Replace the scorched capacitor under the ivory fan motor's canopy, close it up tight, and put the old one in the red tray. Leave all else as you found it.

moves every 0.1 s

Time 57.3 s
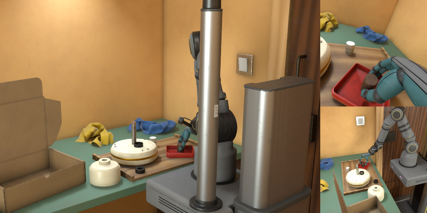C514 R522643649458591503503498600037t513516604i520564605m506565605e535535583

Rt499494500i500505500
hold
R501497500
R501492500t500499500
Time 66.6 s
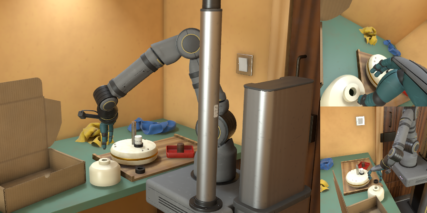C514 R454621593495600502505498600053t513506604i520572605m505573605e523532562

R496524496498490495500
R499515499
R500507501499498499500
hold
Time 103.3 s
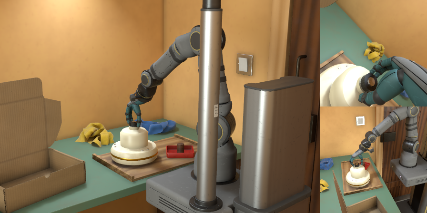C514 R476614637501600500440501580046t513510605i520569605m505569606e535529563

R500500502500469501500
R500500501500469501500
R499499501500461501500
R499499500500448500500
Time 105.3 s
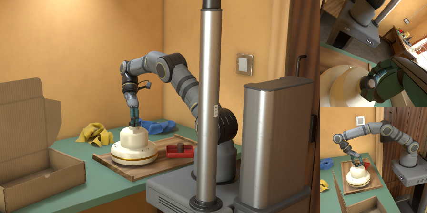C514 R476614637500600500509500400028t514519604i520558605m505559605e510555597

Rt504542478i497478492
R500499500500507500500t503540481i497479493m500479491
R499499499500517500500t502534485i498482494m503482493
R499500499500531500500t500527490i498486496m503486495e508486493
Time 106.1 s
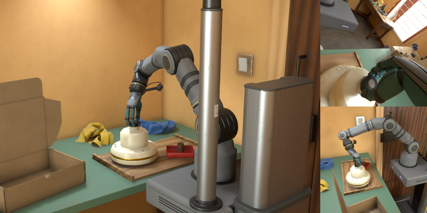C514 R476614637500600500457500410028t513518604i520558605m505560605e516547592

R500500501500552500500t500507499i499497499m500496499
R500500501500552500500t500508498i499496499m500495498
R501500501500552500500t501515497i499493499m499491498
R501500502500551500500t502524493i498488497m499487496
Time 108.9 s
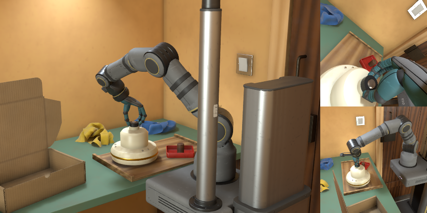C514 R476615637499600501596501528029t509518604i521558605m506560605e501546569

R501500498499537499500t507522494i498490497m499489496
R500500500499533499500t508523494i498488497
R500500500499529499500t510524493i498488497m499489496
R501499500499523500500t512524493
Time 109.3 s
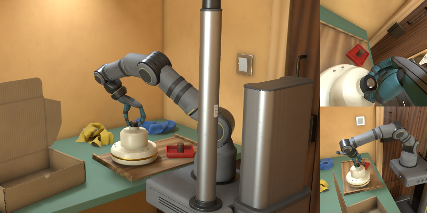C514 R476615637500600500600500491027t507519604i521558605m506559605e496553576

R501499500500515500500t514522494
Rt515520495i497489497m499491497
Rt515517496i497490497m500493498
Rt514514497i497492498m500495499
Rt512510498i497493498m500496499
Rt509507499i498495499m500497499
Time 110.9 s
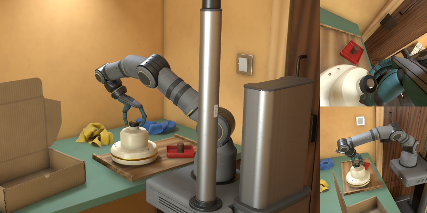C514 R476615637500600500597500474046t512509604i521568605m505568605e496555579

Ri499501500
hold
R500495500
R501488500500499500500t500498501i500503500m500503500
R501479500503494501500t500492501i500508500m500508500
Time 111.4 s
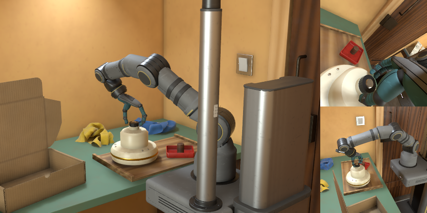C514 R476613637500600500597500475048t512509604i520569605m505569605e496554578

R502474498506489501500t500487500i500513500m500513500
R504472495510484502500t500484499i500513500m500516500
R507473492511482501500t500487498i500510499m500513499
R510476488512481501500i500507499m500508500
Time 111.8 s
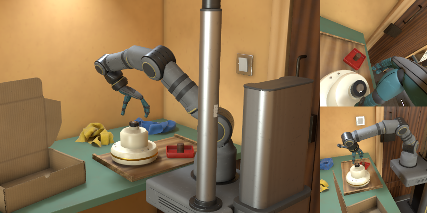C514 R477604636498599510600503491081t512492604i520585605m505586605e501546570

R513479485511481501500
R516482481511480501500m500501500
R518483480511480501500i500501500
R518485479511480501500
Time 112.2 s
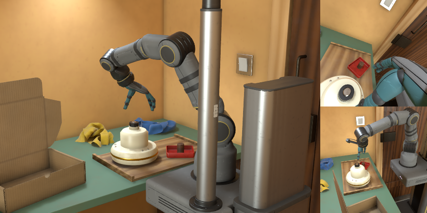C514 R482597630492597523599504515081t512489603i520589604m505589605e516534560

R518486479511481501500
R518487479511481501500
R518487479511482501500
R515488483509484501500
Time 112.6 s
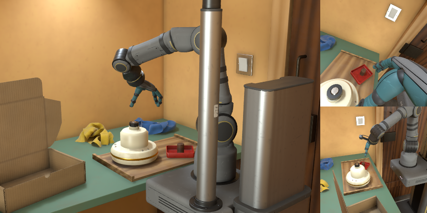C514 R488592622484593533592502539081t512489603i520589604m505589605e539528560

R512491488507488501500
R506495494
hold
R500499500
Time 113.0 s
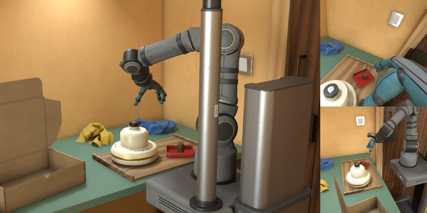C514 R491590619479591537587500548081t512489603i520589604m505589605e550529563

R500500501500500500500
hold
hold
hold
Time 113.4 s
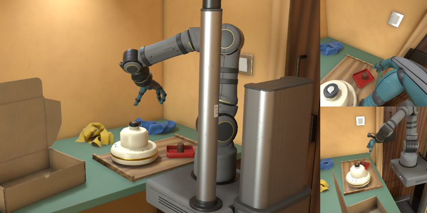C514 R491590619479591537587500549081t512489603i520589604m505589605e551529563

hold
hold
hold
hold
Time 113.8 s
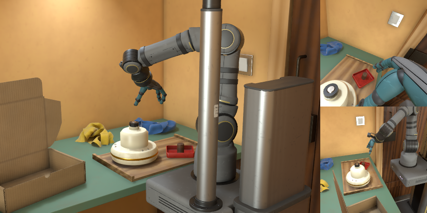C514 R491590619479591537587500549081t512489603i520589604m505589605e550529563

hold
hold
hold
hold
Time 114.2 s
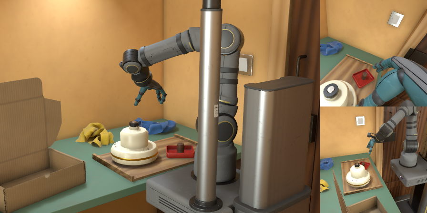C514 R491590619479591537587500549081t512489603i520589604m505589605e550529563

done
